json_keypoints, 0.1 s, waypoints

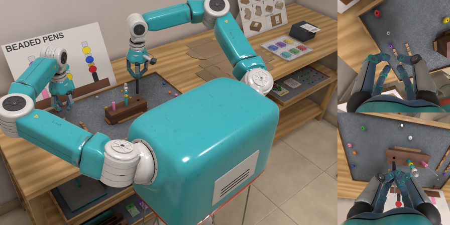R 461 -81 193, -1 -1 -100, 65 76 -1, 0, tips 0 -3 123, 5 0 124, 0 8 123, -6 0 123. L 539 205 128, 0 -1 -100, 29 -96 1, 24, tips 0 18 123, 19 0 123, 0 -19 123, -19 0 123. Base. Camera -418 564 930, 56 -52 -65, -65 -76 6
{"right": {"points": [461.8, -80.7, 313.1, 454.2, -88.9, 193.2, 467.2, -73.7, 193.0], "thumb": [0.0, -3.5, 123.3], "index": [5.2, 0.0, 124.1], "middle": [0.0, 7.9, 123.1], "ring": [-5.6, 0.0, 123.3]}, "left": {"points": [539.6, 206.5, 247.9, 545.7, 184.1, 128.2, 533.0, 225.8, 127.7], "thumb": [0.0, 18.3, 123.3], "index": [18.9, 0.0, 123.2], "middle": [0.0, -18.7, 123.3], "ring": [-18.8, 0.0, 123.5]}, "base": [0.0, 0.0, 0.000]}

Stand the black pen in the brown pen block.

{"right": {"points": [464.2, -82.9, 305.7, 452.8, -90.5, 186.0, 466.0, -75.1, 185.5], "thumb": [0.0, 3.1, 119.4], "index": [-7.0, 1.0, 117.1], "middle": [2.0, -4.7, 116.4], "ring": [1.4, 2.0, 119.5]}, "left": {"points": [538.6, 207.3, 247.7, 545.5, 184.1, 128.2, 533.2, 225.9, 127.3], "thumb": [0.0, 18.6, 123.3], "index": [19.1, 0.0, 122.9], "middle": [0.0, -18.6, 123.4], "ring": [-18.5, 0.0, 123.4]}, "base": [-0.2, 0.0, 0.000]}
